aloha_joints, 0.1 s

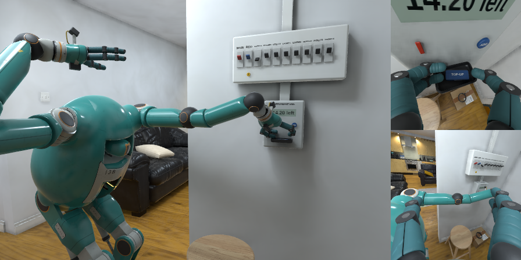R joints 67 85 50 139 125 -60 111, 254 -139 1239, 38 92 -7, 91 -37 17, 126, tips 0 -75 146, 12 74 147, -12 74 147. L joints 118 10 21 24 -59 -90 165, 778 259 959, 35 73 -58, 93 -36 11, 46, tips 0 37 136, 12 -24 130, -12 -29 132. Torso joints 332. Camera 867 -814 1104, -40 91 -12, 91 41 -1
[2.060, 0.174, 0.359, 0.419, -1.026, -1.575, 2.888, 0.37, 0.000, 0.037, 0.136, 0.012, -0.024, 0.130, -0.012, -0.029, 0.132, 1.165, 1.480, 0.875, 2.423, 2.186, -1.040, 1.939, 1.00, 0.000, -0.075, 0.146, 0.012, 0.074, 0.147, -0.012, 0.074, 0.147, 0.332]

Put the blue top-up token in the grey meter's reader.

[2.059, 0.175, 0.359, 0.419, -1.026, -1.574, 2.888, 0.48, 0.000, 0.038, 0.136, 0.012, -0.035, 0.135, -0.012, -0.041, 0.138, 1.166, 1.483, 0.873, 2.423, 2.185, -1.037, 1.940, 1.00, 0.000, -0.075, 0.146, 0.012, 0.074, 0.147, -0.012, 0.074, 0.147, 0.332]
